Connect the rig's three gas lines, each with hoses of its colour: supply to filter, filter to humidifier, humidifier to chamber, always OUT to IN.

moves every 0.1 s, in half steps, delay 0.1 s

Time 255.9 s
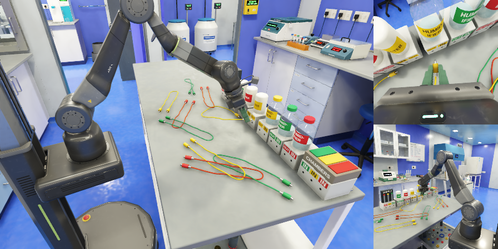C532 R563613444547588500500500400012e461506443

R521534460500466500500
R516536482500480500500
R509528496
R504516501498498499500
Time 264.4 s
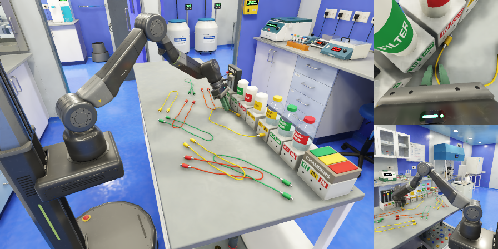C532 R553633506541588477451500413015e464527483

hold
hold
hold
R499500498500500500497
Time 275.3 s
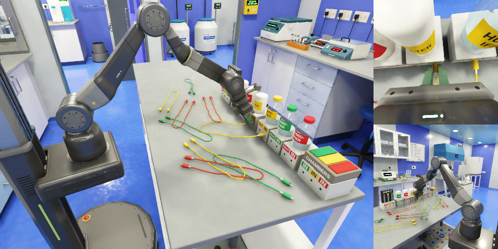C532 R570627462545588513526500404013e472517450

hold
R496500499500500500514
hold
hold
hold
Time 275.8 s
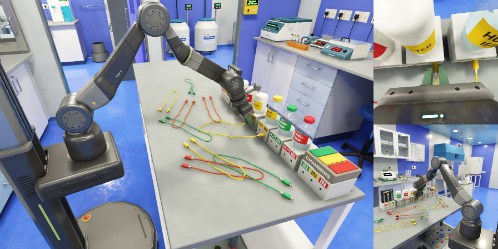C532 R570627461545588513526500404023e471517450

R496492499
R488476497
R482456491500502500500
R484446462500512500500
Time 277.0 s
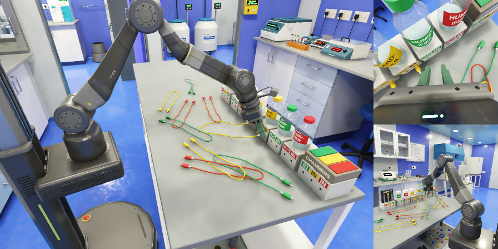C532 R573615419545588487473500404027e470512435

R520498375498550499500
R516502382498546499500
R514504392498542499500
R512510414498534499500
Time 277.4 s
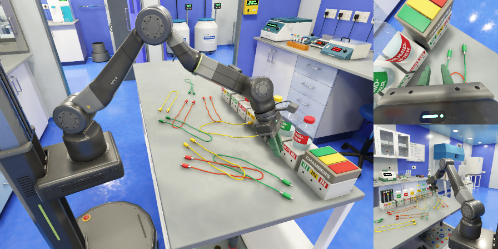C532 R578616391537589472440500420027e477519425

R508518440500526500500
R503520466500514500500
R500516485498506499500
R499508498
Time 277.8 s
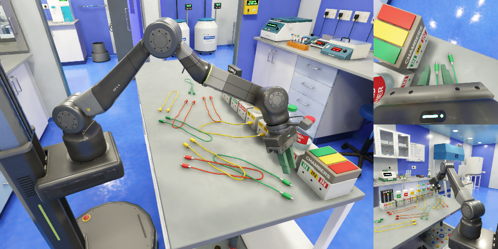C532 R580620377530589465425500434027e483526419

hold
R498500501
hold
hold
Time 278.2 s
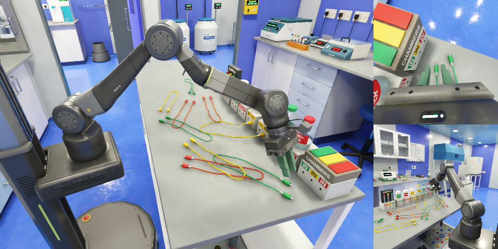C532 R580621376530588464424500434027e483527419

hold
hold
hold
R497496503
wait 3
R495512503501502498500
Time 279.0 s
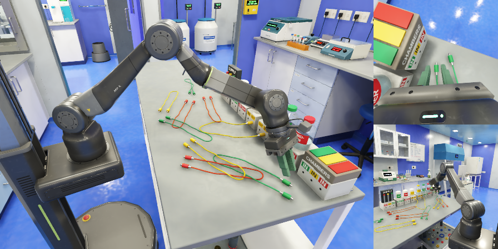C532 R580621377531588464425500434027e483527419

R495528503
R498536501500502500500
R498536501500504500500
R498530501
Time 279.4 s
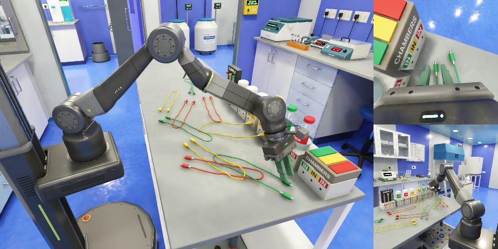C532 R580627377530588464423500436027e485529419

R498522501
R498512501
R498506501
hold
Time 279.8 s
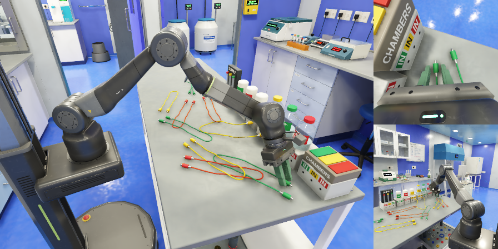C532 R580632377530588464423500436027e487532419

hold
R498498501500500500473
hold
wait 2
R498496499
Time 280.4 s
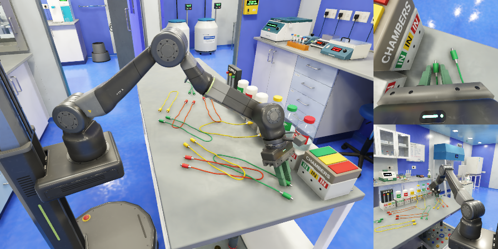C532 R580633377530588464423500436014e487533419

hold
hold
hold
R498476501
R497454503500498500500
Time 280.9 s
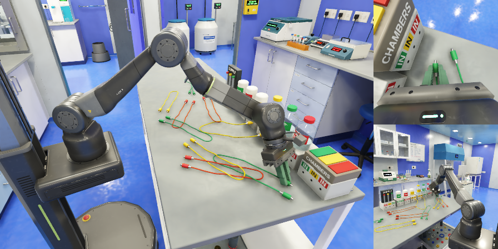C532 R580632377530588464423500436013e487533419

R495432511500492500500
R491424525500484500500
R485436554500464500500
R478458579500442500500
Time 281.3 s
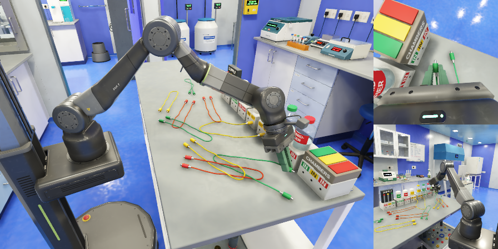C532 R579618381533588467430500429013e482525421

R475478591500432500500
R474490594502432501500
R474496594502432501500
R472498594500432500500
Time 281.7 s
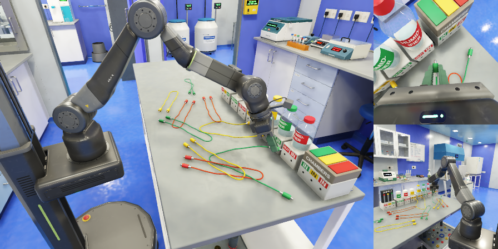C532 R574614401545588487472500404013e472514425

R476506593500434500500
R481516584500440500500
R493528562502456501500
R501534540502474501500
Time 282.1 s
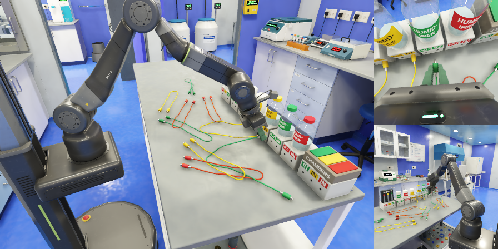C532 R570617420546588508518500402013e468510429

R505530520500488500500
R504518507
R501508502500498500500
hold
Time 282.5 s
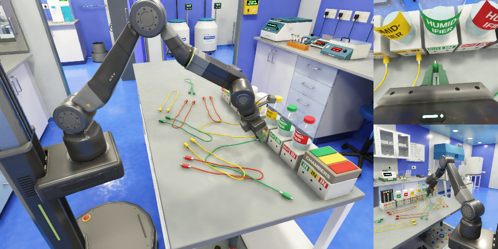C532 R571623424545588513526500404013e472514430

R498500499
hold
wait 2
R507500504
R517504505
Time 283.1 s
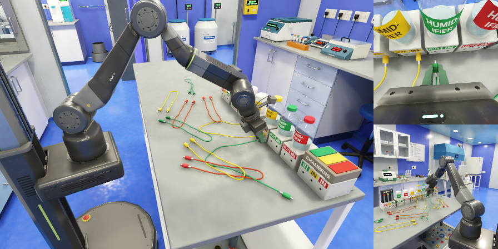C532 R572623424545588513527501404013e472514430

R519508505
R515508506
R509510505
R507510504
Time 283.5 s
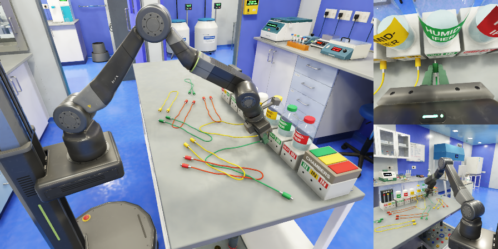C532 R576625425545588513527501404013e475517430

R505508504
R505504504
R507500504499502498500
R509496505
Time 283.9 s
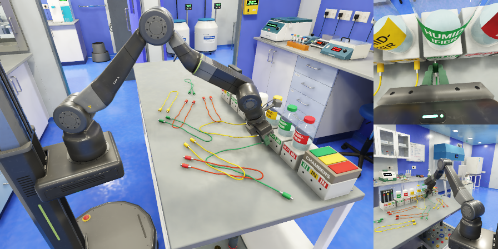C532 R578627425545588513527500404013e477519430

R509496505501500498500
R515496504501498496500
R517496505
R521496506502500494500
